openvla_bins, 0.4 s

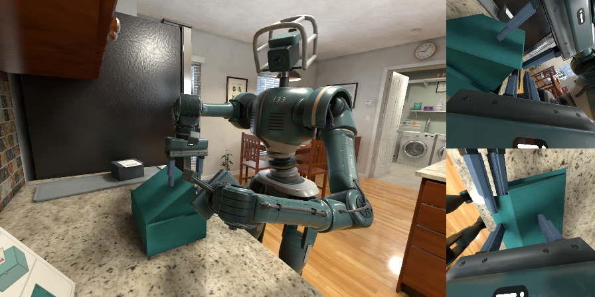R -109 90 578, -9 98 16, -83 2 -55, 71. L -58 106 554, -40 2 92, 68 -67 31, 13. Base. Camera 1266, 3 -98 -19

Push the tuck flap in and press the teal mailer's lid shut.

128 128 128 128 128 128 164 136 128 111 128 128 128 30 128 128 128
